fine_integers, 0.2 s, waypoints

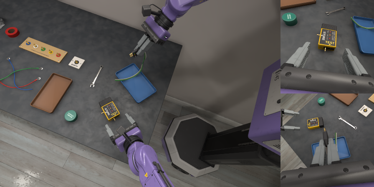R 607 75 245, 30 57 -77, 88 -47 0, 9. L 548 325 78, 73 -38 -57, -46 -89 -1, 82. Camera 443 437 705, 14 -40 -91, -86 -50 9
60724,7509,24455,-22813,-13741,-8267,895,54842,32470,7793,25286,-6273,13302,8172

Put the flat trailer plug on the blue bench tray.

60746,7606,17717,-22755,-13678,-8310,0,53572,32940,10557,25266,-6293,13255,8172
